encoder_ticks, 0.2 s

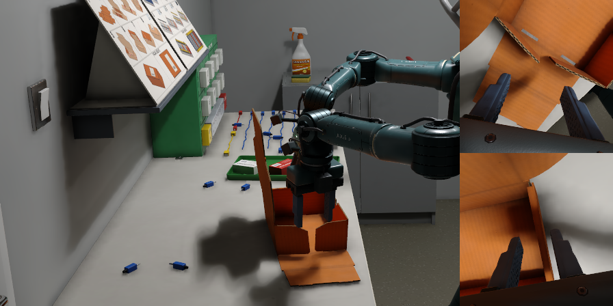R joints 94 26 -97 96 76 -76 62, 525 -58 101, 33 6 -94, 19 -98 0, 35. L joints 94 51 -94 103 94 -81 -9, 473 211 103, 6 -11 -99, -87 -49 1, 61. Torso joints 378. Base. Camera 454 1658 667, 12 -95 -28, -99 -11 -6
3121,2339,949,3143,2914,1188,2757,35,3118,2628,977,3217,3114,1121,1944,61,378,0,0,2048

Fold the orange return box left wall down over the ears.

3117,2287,963,3087,2957,1161,2743,35,3115,2655,976,3225,3108,1116,2034,67,378,0,0,2048
